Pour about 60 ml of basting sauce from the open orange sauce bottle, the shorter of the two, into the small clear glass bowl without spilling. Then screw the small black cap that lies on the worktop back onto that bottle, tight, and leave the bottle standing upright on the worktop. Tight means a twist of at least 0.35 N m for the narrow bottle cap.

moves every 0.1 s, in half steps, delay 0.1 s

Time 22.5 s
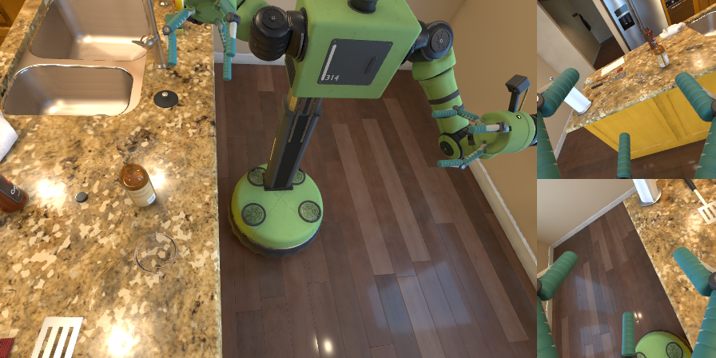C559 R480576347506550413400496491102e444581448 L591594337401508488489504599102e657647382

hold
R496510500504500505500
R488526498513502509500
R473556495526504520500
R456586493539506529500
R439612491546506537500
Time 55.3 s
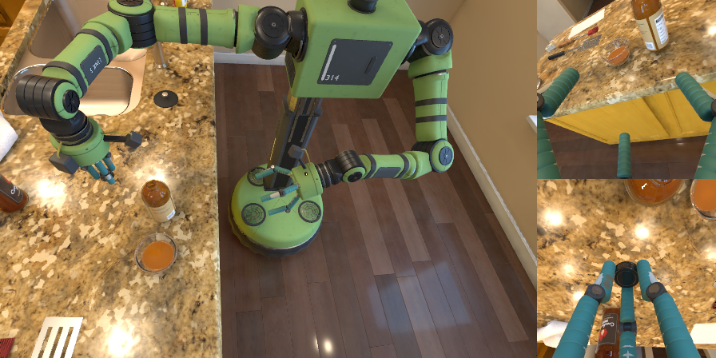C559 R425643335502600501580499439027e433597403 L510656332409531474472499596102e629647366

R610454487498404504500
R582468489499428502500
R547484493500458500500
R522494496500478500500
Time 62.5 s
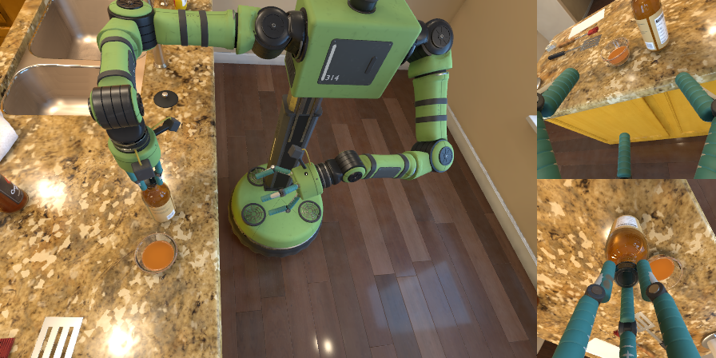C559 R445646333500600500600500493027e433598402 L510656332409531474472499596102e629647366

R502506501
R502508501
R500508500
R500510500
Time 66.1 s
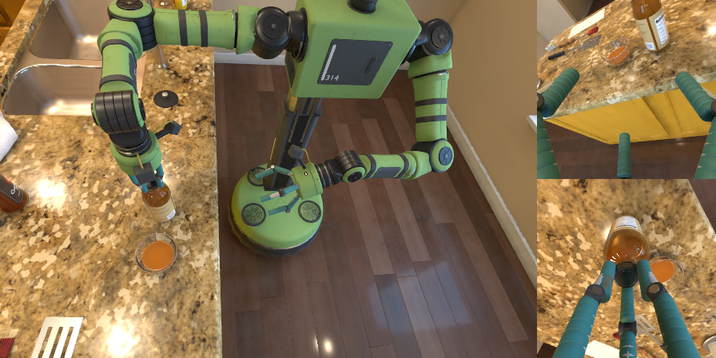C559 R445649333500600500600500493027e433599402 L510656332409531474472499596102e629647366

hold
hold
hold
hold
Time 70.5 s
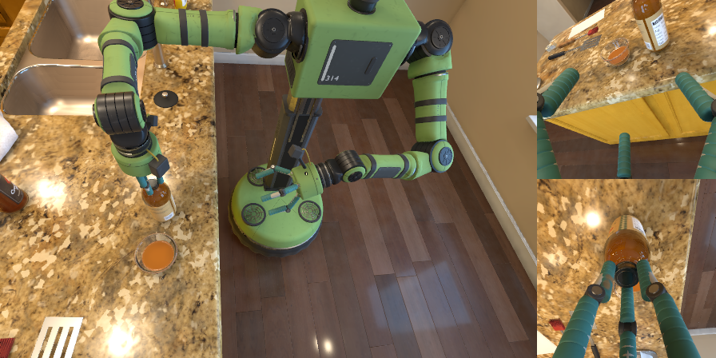C559 R445649333500600500587500550027e433598402 L510656332409531474472499596102e629647366

R500490500
R504478500501494498500
R510468498501484498500
R523466499500464500500
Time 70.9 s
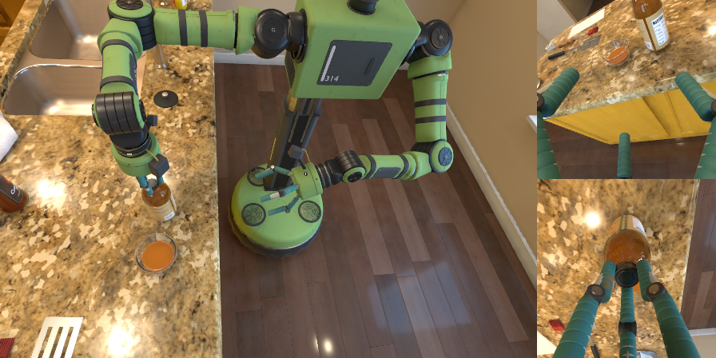C559 R445648333501600500586499551027e433599402 L509656332409531474472499596102e629647366

R535474498499446502500
R544480498499430502500
R548488498500424500500
R551490497500420500500
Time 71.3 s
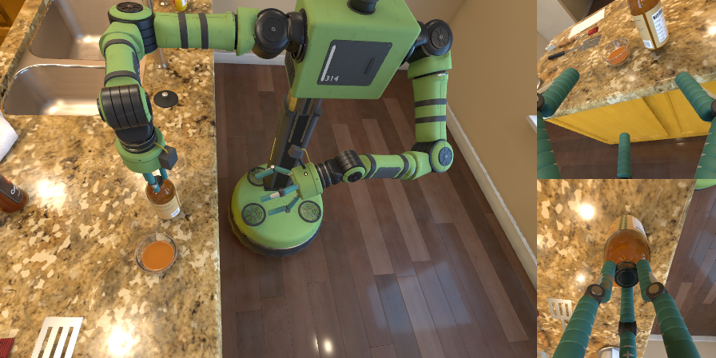C559 R450644333500600500567500574027e434601399 L510656332409531474472499596102e629647366

R553492498500418500500
R556492497500418500500
R556492497500418500500
R558494496500418500500
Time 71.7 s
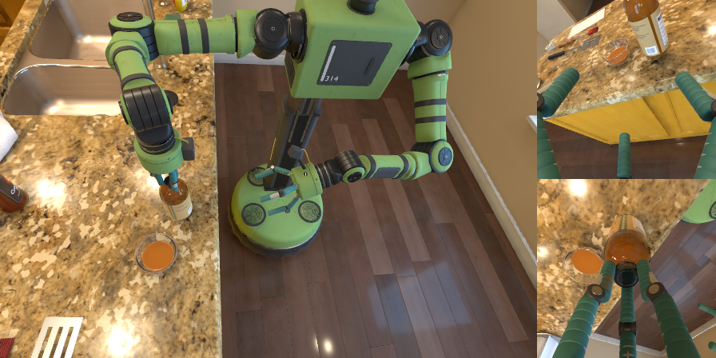C559 R459643332500600500527500596027e435604395 L509656332409531474472499596102e629647366

R558494496500418500500
R558492496500418500500
R560492497500418500500
R560492497500418500500
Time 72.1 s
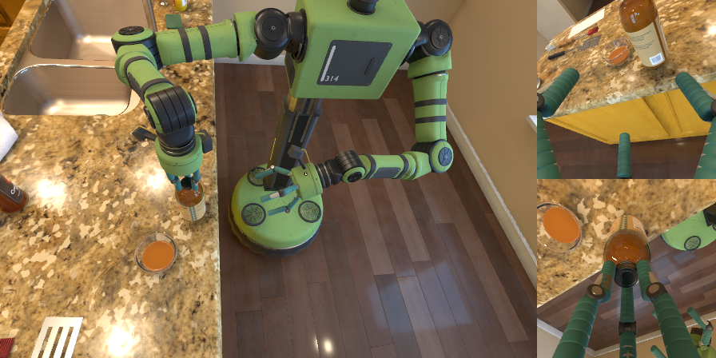C559 R469643331500600500474500597027e437608389 L509656332409531474472499596102e629647366

R563492497500418500500e517512459
R565492496501418498500e516500461
R568492495501418498500e516492461
R568492495501420498500e519492458
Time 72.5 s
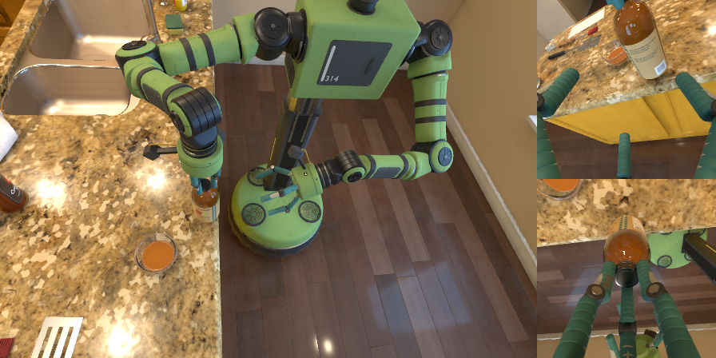C559 R478642331500600500438500578027e440610382 L510656332409531474472499596102e629647366

R565492496499424497500e518488462
R556494497498438499500e518490466
R541494499498454499500e513490475
R525494499500474500500e508494484
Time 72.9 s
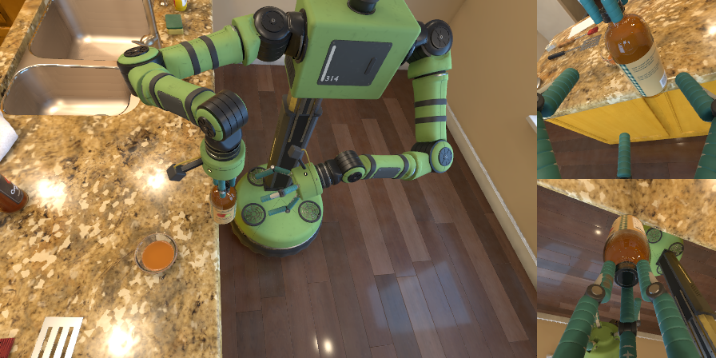C559 R489641330500600500410500544027e443608376 L510656332409531474472499596102e629648366

hold
hold
hold
hold
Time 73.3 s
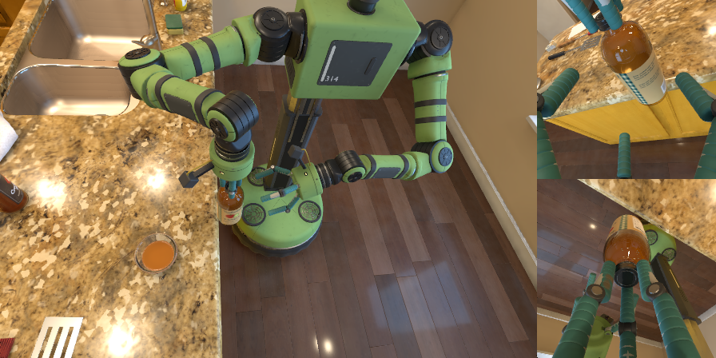C559 R491641330501600501408500539027e443608375 L510656332409531474472499596102e629647366

hold
hold
hold
hold
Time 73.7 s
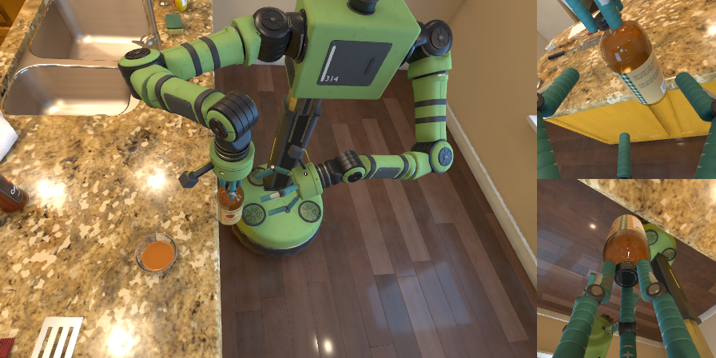C559 R491641330501600501408500539027e443608375 L510656332409531474472499596102e629647366

hold
hold
hold
hold
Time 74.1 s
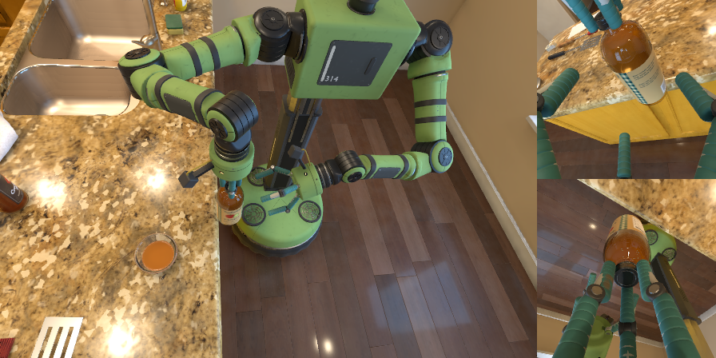C559 R491641330501600501408500539027e443608375 L510656332409531474472499596102e629647366

L489510499
L478524495
L457540491498500499500
L442548486
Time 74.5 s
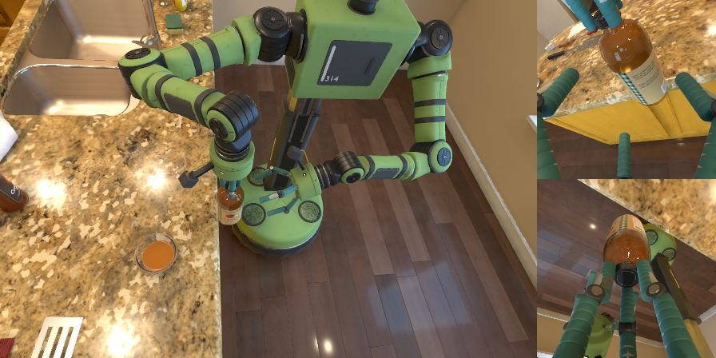C559 R491641330500600501408500539027e443608375 L508658331409531474472499596102e626648366

L432546483
L431538482
L431530482
L435524482
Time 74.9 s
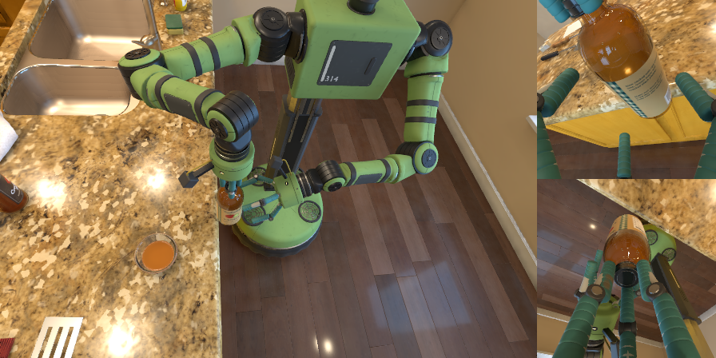C559 R491641330500600501408500539027e443608375 L497666328409531474472500596102e614649366

L445518485
L457512487
L474506493
hold
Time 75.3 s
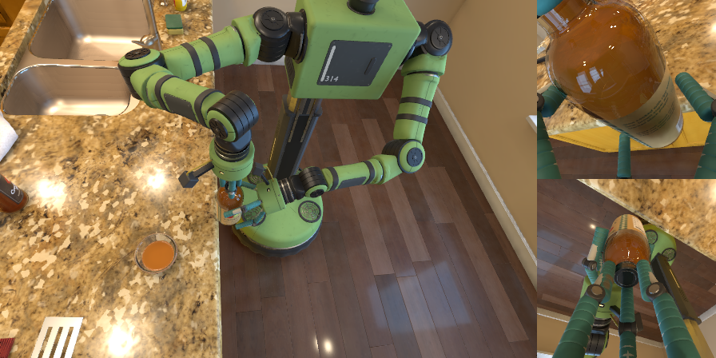C559 R491641330501600501408500539027e443608375 L487669326409531474472500596102e605647365

hold
L502500501500500500460
L502500501500500500460
L500500500500500500460
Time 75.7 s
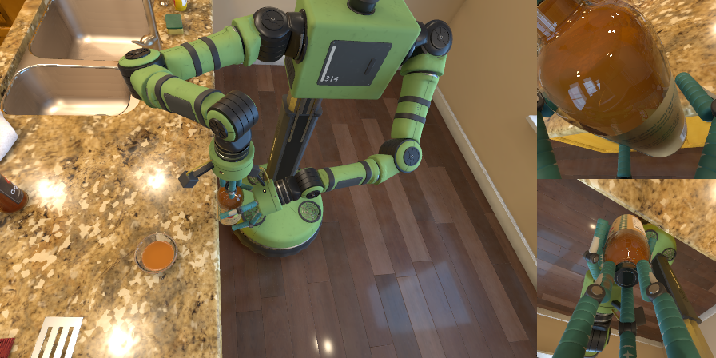C559 R491641330501600501408500539027e443608375 L487669325409531474472500596093e605647365

L500500500500500500490
L500500500500500500490e502494496
L502500501500500500490e502494496
hold
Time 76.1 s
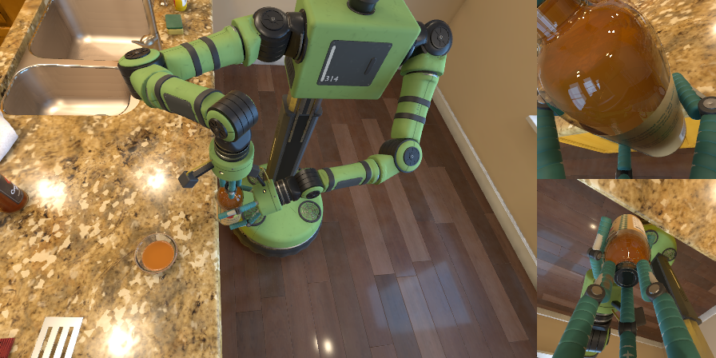C559 R491641330501600500408500539027e443608375 L487669325409531474472500596091e605646364

L502500501
hold
hold
hold
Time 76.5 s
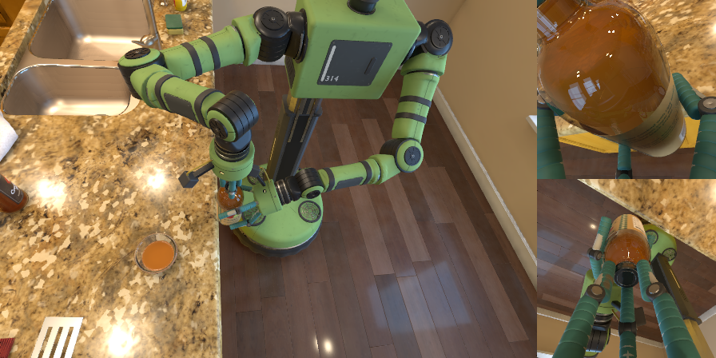C559 R491641330501600500408500539027e443608375 L487669325409531474472500596091e605646364

hold
hold
hold
L501500503
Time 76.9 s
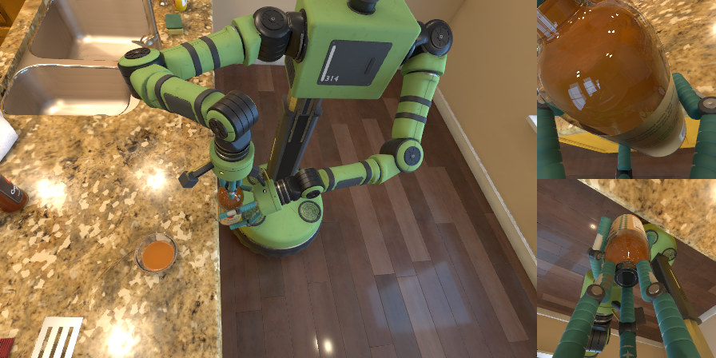C559 R491641330501600500408500539027e443608375 L487669325409531474472500596091e605646364

hold
hold
hold
hold
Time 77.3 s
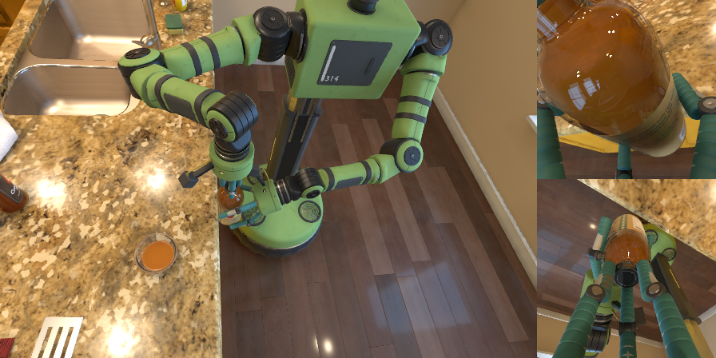C559 R491641330501600501408500539027e443608375 L487669326409531474472500596091e605646364

hold
hold
R500496500500532500500
R500496500500564500500
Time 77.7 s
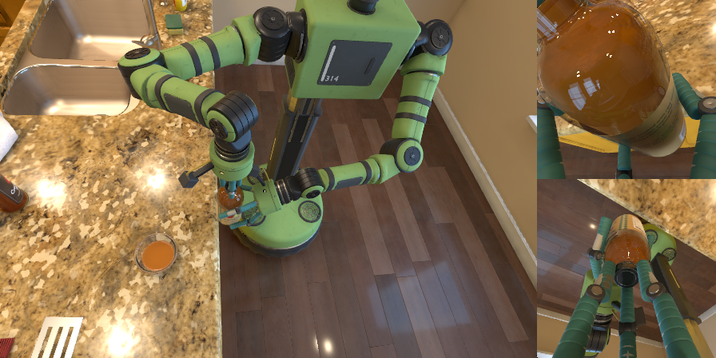C559 R491641330501600501408500540027e443608375 L487669326409531474472500596091e605646364

R500496500500592500500
R500496500502598501500
R500496500502590501500
R502496501502578501500
